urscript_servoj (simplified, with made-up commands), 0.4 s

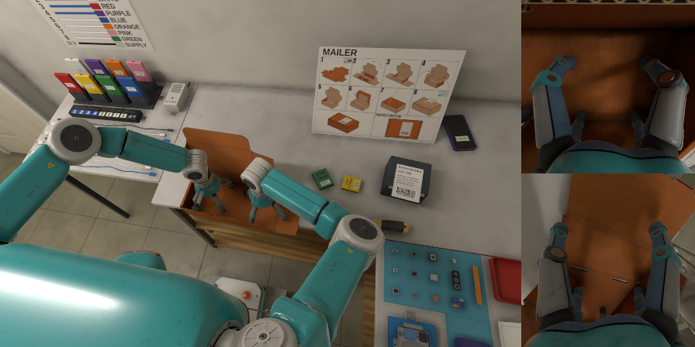R joints 49 35 -62 96 59 -87 -89, 419 -155 788, -1 1 -100, -89 46 2, 126, tips 0 -72 124, 73 0 123, 0 72 123, -72 0 123. L joints 94 10 -123 74 110 -43 25, 434 28 774, 0 0 -100, -66 75 0, 109, tips 0 61 123, 62 0 123, 0 -61 123, -62 0 123. Torso joints 470. Base. Camera 93 -316 1653, 44 20 -87, 20 -97 -13
right: servoj([0.8491, 0.6119, -1.0845, 1.6685, 1.0313, -1.5220, -1.5529])
right: rq_move(0)
right: set_thumb([0.000, -0.072, 0.124])
right: set_index([0.073, 0.000, 0.123])
right: set_middle([0.000, 0.072, 0.123])
right: set_ring([-0.072, 0.000, 0.123])
left: servoj([1.6477, 0.1780, -2.1405, 1.2978, 1.9120, -0.7470, 0.4335])
left: rq_move(34)
left: set_thumb([0.000, 0.061, 0.123])
left: set_index([0.062, 0.000, 0.123])
left: set_middle([0.000, -0.061, 0.123])
left: set_ring([-0.062, 0.000, 0.123])
set_torso([0.470])
set_base([0.000, 0.000, 0.0000])

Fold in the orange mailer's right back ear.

right: servoj([0.8706, 0.5791, -1.0811, 1.6221, 1.0354, -1.5259, -1.5469])
right: set_index([0.073, 0.000, 0.122])
right: set_middle([0.000, 0.073, 0.123])
right: set_ring([-0.075, 0.000, 0.122])
left: servoj([1.6166, 0.1600, -2.1530, 1.2697, 1.9091, -0.7459, 0.4258])
left: set_thumb([0.000, 0.062, 0.123])
left: set_index([0.062, 0.000, 0.124])
left: set_ring([-0.063, 0.000, 0.124])
set_base([0.000, 0.000, -0.0001])
